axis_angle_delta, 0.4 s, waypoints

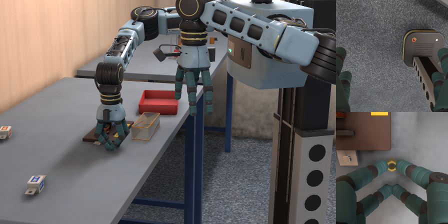R 497 -41 864, 0 0 -100, -90 44 0, 7, tips 19 -12 130, 19 12 130, -19 6 128, -19 -6 128. L 362 360 1106, 0 0 -100, 0 -100 0, 112, tips 19 66 131, 19 -66 131, -19 -66 131, -19 66 131. Base. Camera 710 1543 1466, -23 -93 -30, -97 24 0

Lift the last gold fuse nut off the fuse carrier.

right position: 0.1 0.0 -0.1; rotation: -0.02 -0.27 -0.96 0.1; gripper: 1.2; thumb: 0.0 -0.3 0.0; index: 0.0 0.3 0.0; middle: 0.0 0.3 0.0; ring: 0.0 -0.3 0.0
left position: 0.0 -0.1 0.0; rotation: 0.89 -0.45 -0.11 0.1
base: 0.0 0.0 0.0
